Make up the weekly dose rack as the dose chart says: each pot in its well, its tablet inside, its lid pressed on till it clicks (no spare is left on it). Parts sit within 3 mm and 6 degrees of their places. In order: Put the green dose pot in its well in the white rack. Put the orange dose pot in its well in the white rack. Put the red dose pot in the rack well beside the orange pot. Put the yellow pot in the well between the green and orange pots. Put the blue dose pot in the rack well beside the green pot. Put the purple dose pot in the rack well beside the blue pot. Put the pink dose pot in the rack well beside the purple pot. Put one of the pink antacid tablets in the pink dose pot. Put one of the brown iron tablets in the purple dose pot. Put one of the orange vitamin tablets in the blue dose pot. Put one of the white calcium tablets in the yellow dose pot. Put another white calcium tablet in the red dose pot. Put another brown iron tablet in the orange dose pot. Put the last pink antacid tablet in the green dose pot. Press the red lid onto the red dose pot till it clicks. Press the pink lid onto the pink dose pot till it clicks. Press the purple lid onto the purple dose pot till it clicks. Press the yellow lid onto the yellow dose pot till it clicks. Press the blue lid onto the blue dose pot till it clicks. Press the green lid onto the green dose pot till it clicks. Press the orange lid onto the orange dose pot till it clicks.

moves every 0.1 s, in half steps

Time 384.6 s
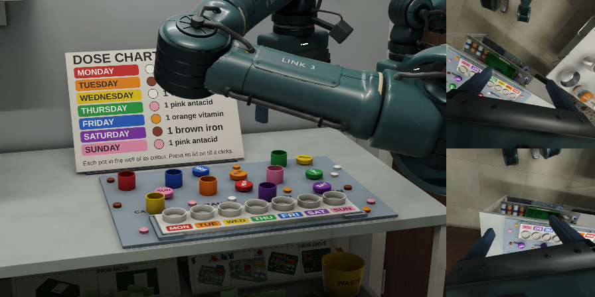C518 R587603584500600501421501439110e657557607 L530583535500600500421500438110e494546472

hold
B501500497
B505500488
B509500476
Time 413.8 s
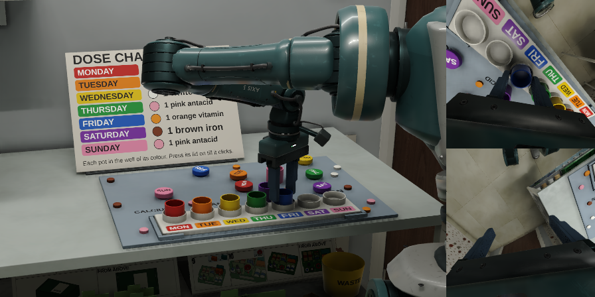C518 R650603619501600500400501509110e717557589 L534650610500600500433500426048e480570565

hold
L500500500
hold
hold
L499470503
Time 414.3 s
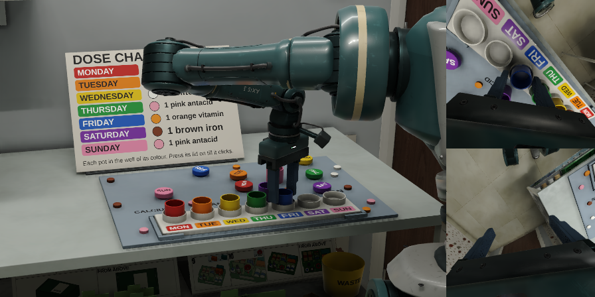C518 R650603619501600500400501509110e717557589 L534650610500600500433500426049e480571565

L496444509500500500505
L483458538
L471490569
L469514577
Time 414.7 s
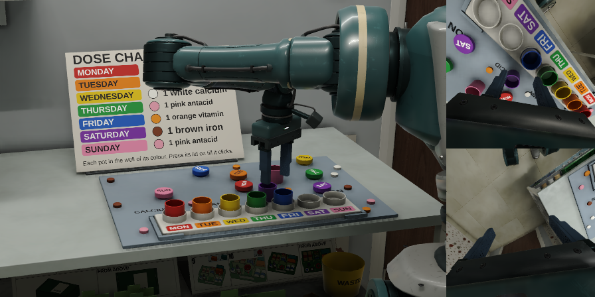C518 R650603619501600500400501509110e717557589 L530643620500600500433500426054e480569567

L476526561
L486520534
hold
hold
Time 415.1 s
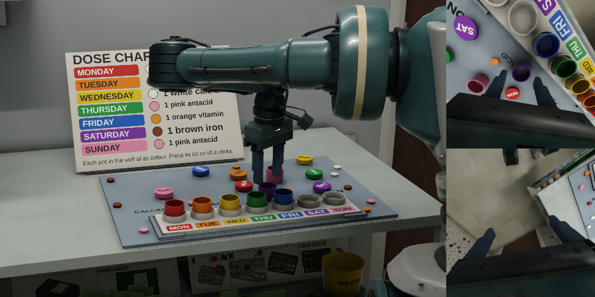C518 R650603619501600500400501509110e717557589 L527646626500600499433500426054e482571571

hold
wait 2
L499502498
hold
L502500499
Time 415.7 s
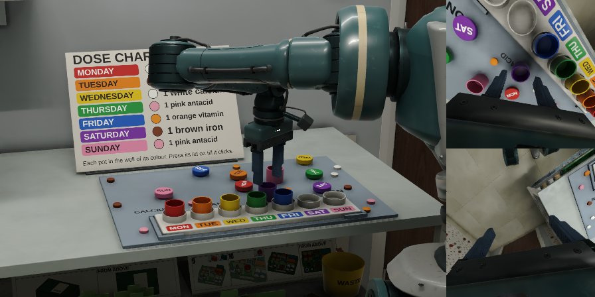C518 R650603619501600500400501509110e717557589 L527646626500600500433500426054e482571571

hold
hold
L500518500
L501534502
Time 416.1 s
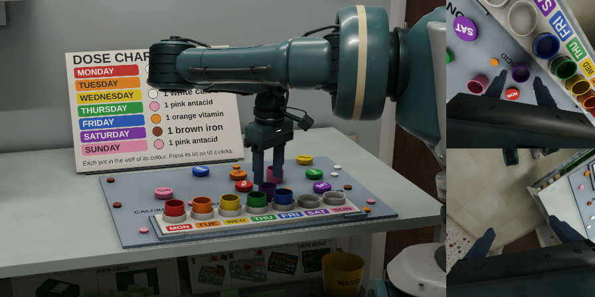C518 R650603619501600500400501509110e717557589 L528648626500600500433500426054e482571571

L503534501
L502520499502500499481
L500510500
hold
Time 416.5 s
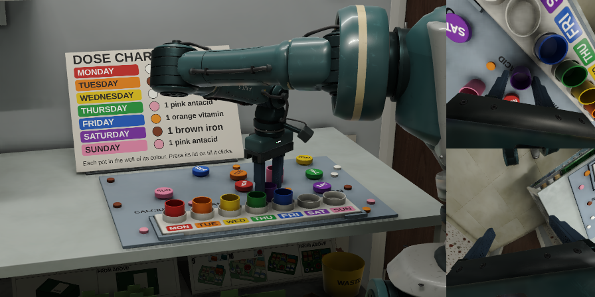C518 R650603619501600500400501509110e717557589 L528653626500600500433500426042e482573572

L500502500
hold
hold
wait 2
L510480494
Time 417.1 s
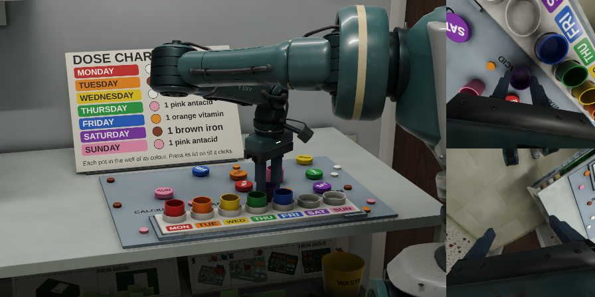C518 R650603619501600500400501509110e717557589 L528653626500600500433500426038e482573572

L521456488
L529436482
L535430477
L542432473498500501500
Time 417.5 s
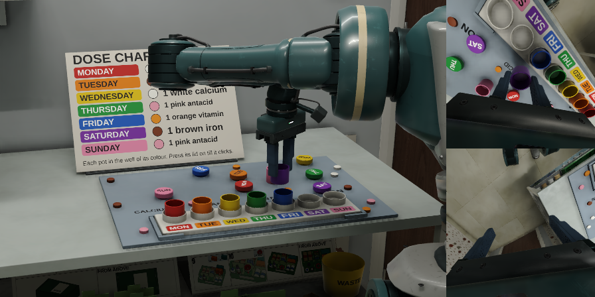C518 R650603619501600500400501509110e717557589 L535639622500600501433501426038e482570570

L550448470e504486514
L555492467
L553534468
L543552474
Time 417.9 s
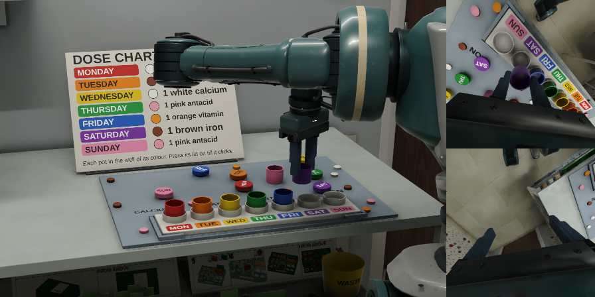C518 R650603619501600500400501509110e717557589 L545638616500600500433500426038e484570575

L529548482
L515528491
L505510497
hold
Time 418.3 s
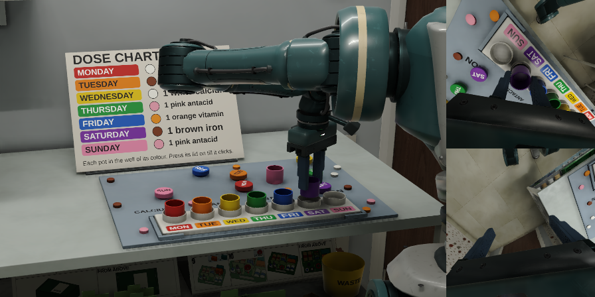C518 R650603619501600500400501509110e717557589 L549644613500600500433500426038e485573577

hold
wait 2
L498512501
L498522501
L500526500502500499500
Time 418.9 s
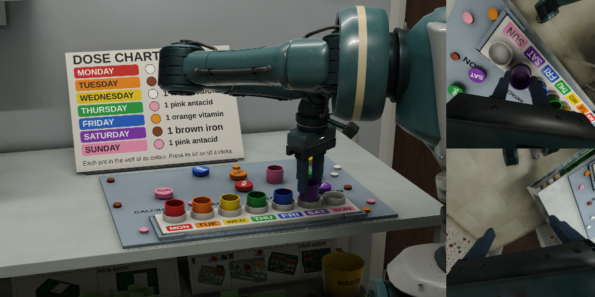C518 R650603619501600500400501509110e717557589 L549646614500600500433500426038e486574577

L500524500502500499510
L500514500
hold
hold
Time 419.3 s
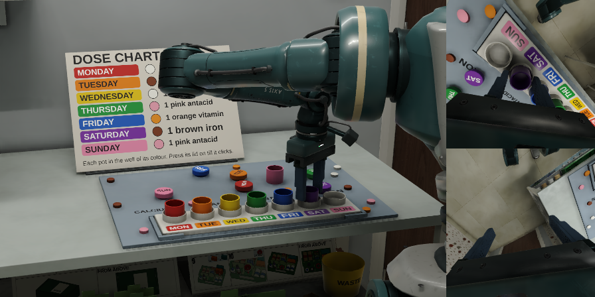C518 R650603619501600500400501509110e717557589 L549650614500600501433501426048e486575577

L500500500
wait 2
L500474500
L499448505500500500505
L490440527
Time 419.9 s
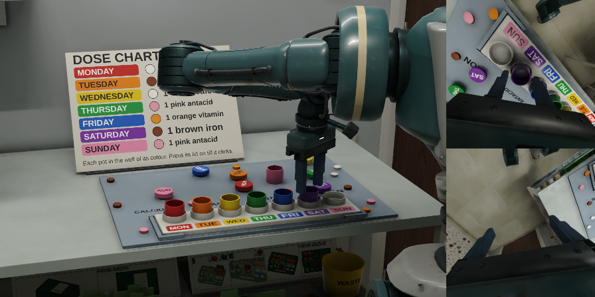C518 R650603619501600500400501509110e717557589 L549644614500600501433501426051e485573577

L480448549
L474474569
L470500581
L467516585
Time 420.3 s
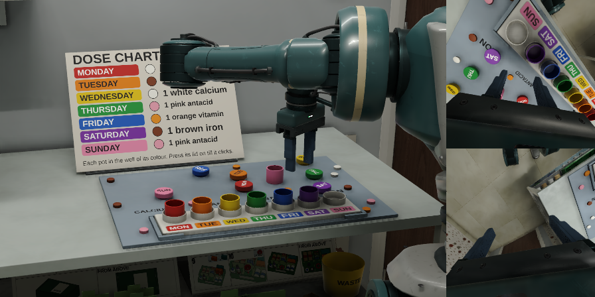C518 R650603619501600500400501509110e717557589 L543638628500600501433501426053e487572580

L468518587e522502533
L469520584
L469522584501500502500
L472526570
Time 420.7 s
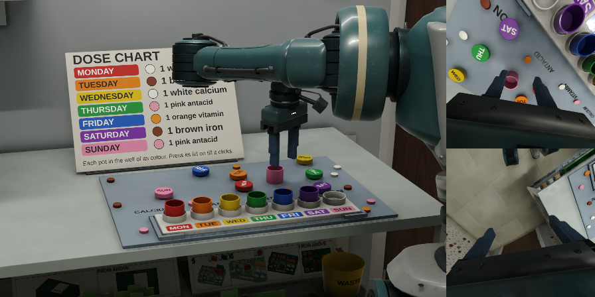C518 R650603619501600500400501509110e717557589 L536643646500600500433500426053e492573587

L479526555
L488516531
hold
hold
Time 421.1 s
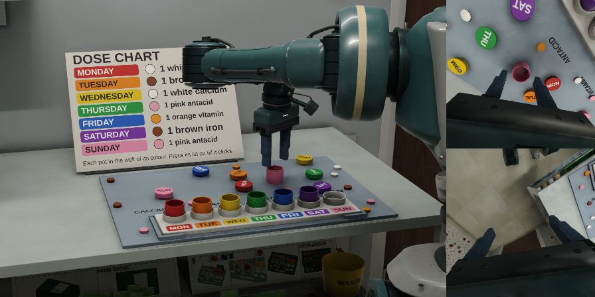C518 R650603619501600500400501509110e717557589 L533646653500600500433500426053e495575591

hold
L500520500
L500536500
L500532500
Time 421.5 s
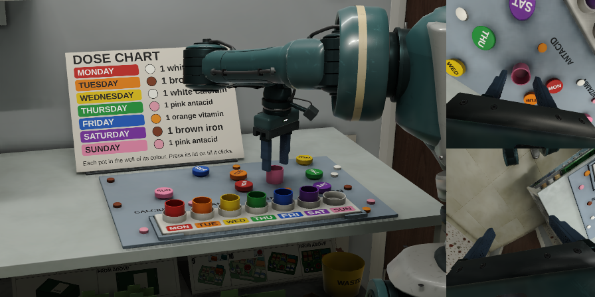C518 R650603619501600500400501509110e717557589 L533650653500600500433500426053e496576591

L500518500500500500482
L502510499
L502506499
hold
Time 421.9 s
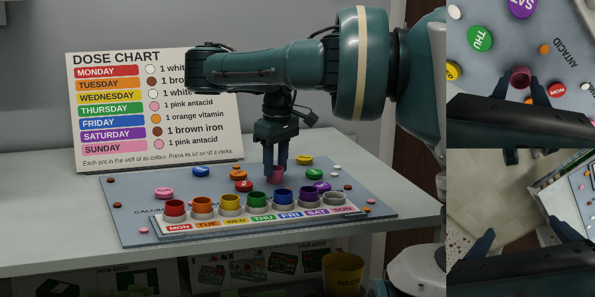C518 R650603619501600500400501509110e717557589 L533653653500600500433500426039e496578591

hold
hold
L500502500500500500496
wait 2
L515484482
L530468461
L547462442
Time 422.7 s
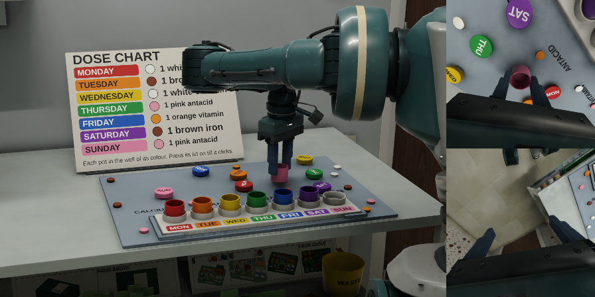C518 R650603619501600500400501509110e717557589 L537649649500600501433500426038e495576590

L558468430
L563476422
L565480421
L564486420
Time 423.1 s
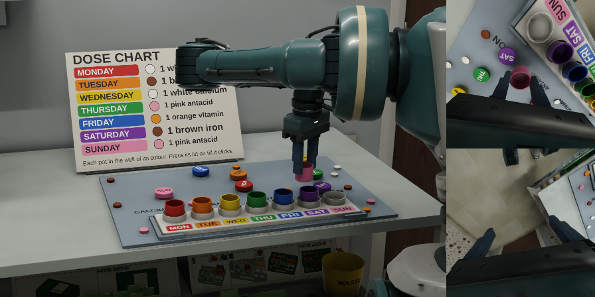C518 R650603619501600500400501509110e717557589 L548644636499600501433500426038e492575587

L564492420
L555504429e509502511
L544512445
L525510471
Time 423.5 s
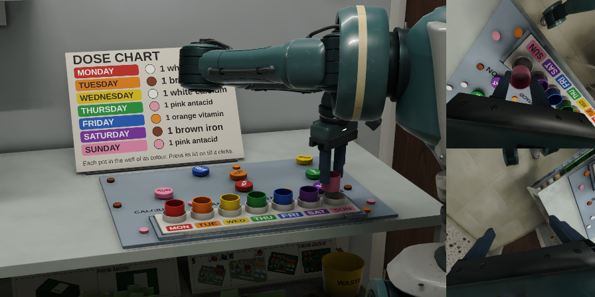C518 R650603619501600500400501509110e717557589 L562644619500600501433500426038e494576589

L508504490
L500500500499500498500
L500500500
L500502500
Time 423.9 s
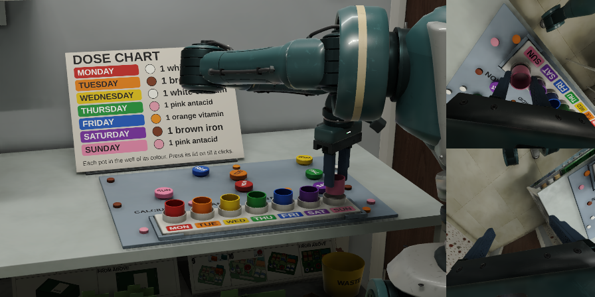C518 R650603619501600500400501509110e717557589 L563644617500600500433500426038e495576589

L500512500
L500522500
L500526500
L500524500500500500510
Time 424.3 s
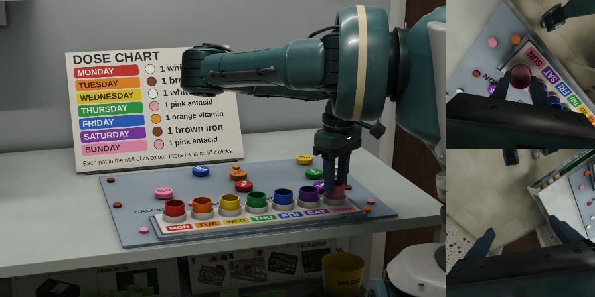C518 R650603619501600500400501509110e717557589 L563648617500600500433500426038e495578590

L500514500
hold
hold
L500500500
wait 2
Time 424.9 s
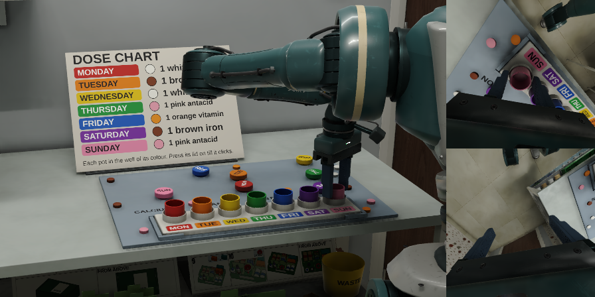C518 R650603619501600500400501509110e717557589 L563650617500600500433500426048e495579590

L500470500
L505442501500500500482
L533442508
L562466514
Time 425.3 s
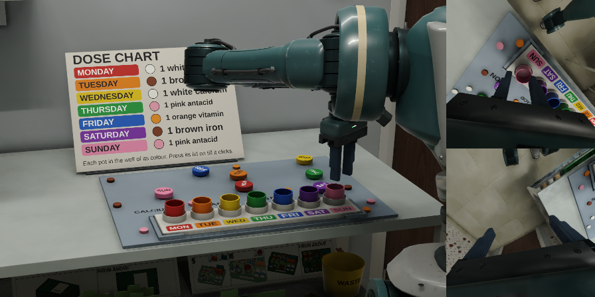C518 R650603619501600500400501509110e717557589 L568640619500600500433500426031e496576592

L577508519
L579548518
L562566514
L540560509
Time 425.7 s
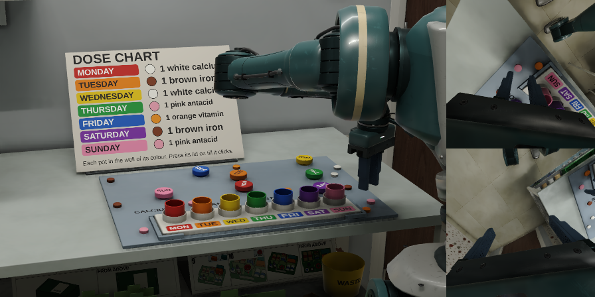C518 R650603619501600500400501509110e717557589 L582650622500600500433500426030e510582602

L518538503
L505514501
hold
hold
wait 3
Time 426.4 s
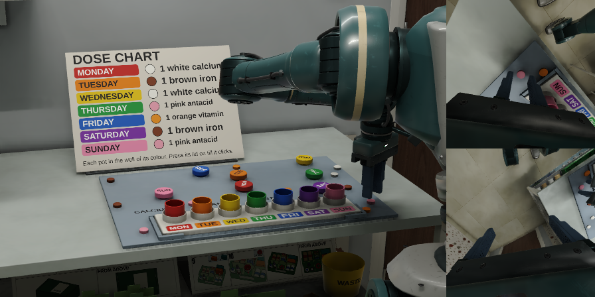C518 R650603619501600500400501509110e717557589 L584653623500600500433500426030e513585603

hold
hold
L498512501500500500496
L498524501500500500492
L500520500
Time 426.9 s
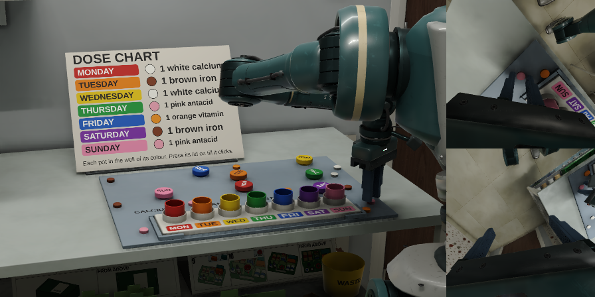C518 R650603619501600500400501509110e717557589 L583656623500600500433500426022e513586602

L500510500500500500496
L500504500
L500502500500500500497
L500502500
hold
L500504500
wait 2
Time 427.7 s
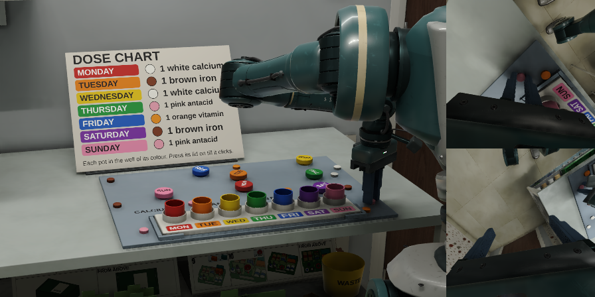C518 R650603619501600500400501509110e717557589 L583657623500600500433500426017e513586602

L495478499
L486454497
L471438494
L453436488
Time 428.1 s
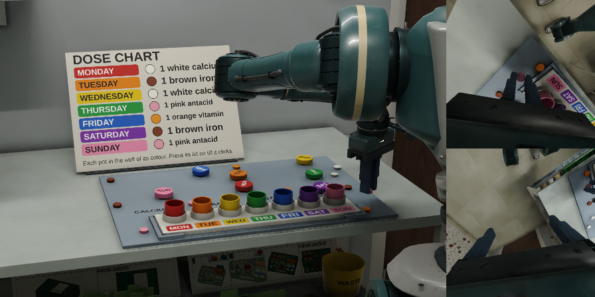C518 R650603619501600500400501509110e717557589 L580649622500600500433500426017e509582601

L435454485
L428478485
L435506485
L451522488
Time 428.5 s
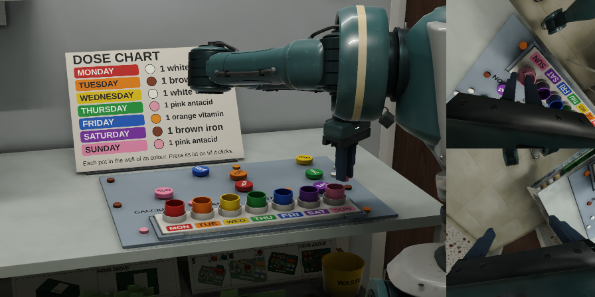C518 R650603619501600500400501509110e717557589 L566643619500600500433501426017e497578592

L473520493
hold
L500502500
Le499492503
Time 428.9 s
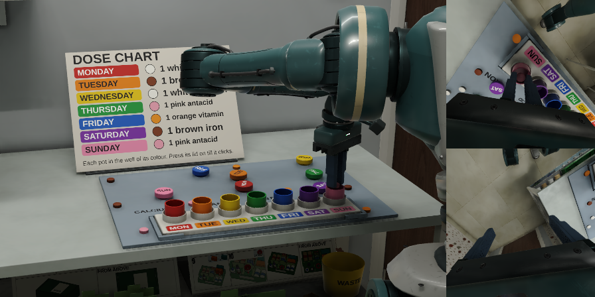C518 R650603619501600500400501509110e717557589 L563645618500600500433500426017e495578589

hold
hold
L500500500500502500513
hold
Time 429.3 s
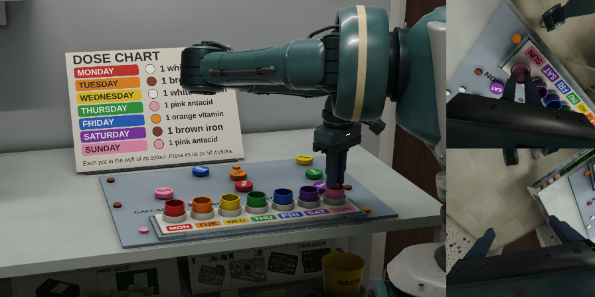C518 R650603619501600500400501509110e717557589 L563646618500600500433500426021e495577590

L500500500500500500500
hold
hold
hold
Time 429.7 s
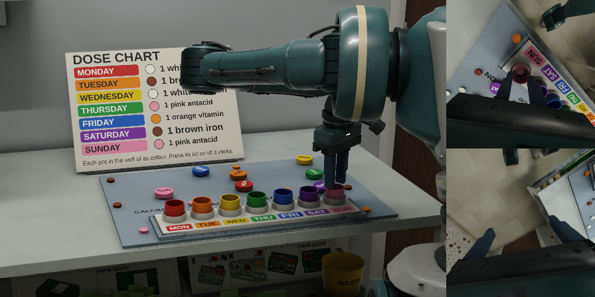C518 R650603619501600500400501509110e717557589 L563646618500600500433500426030e495577590

hold
hold
L508484516
L516474535
L527486556
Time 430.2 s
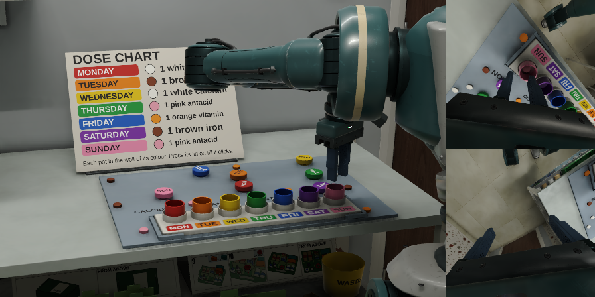C518 R650603619501600500400501509110e717557589 L565642623500600500433500426030e497576592

L533506571
L535520577
L533528574
L529534560
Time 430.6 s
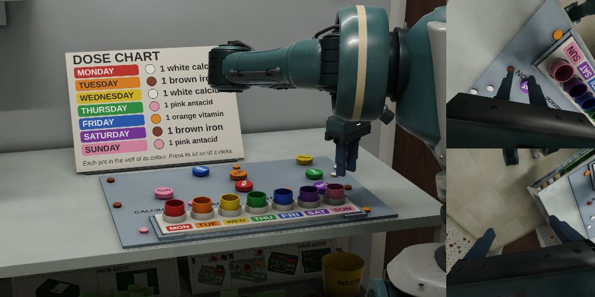C518 R650603619501600500400501509110e717557589 L571646637500600500433500426030e507579601

L521534543
L509522523
hold
L500500500
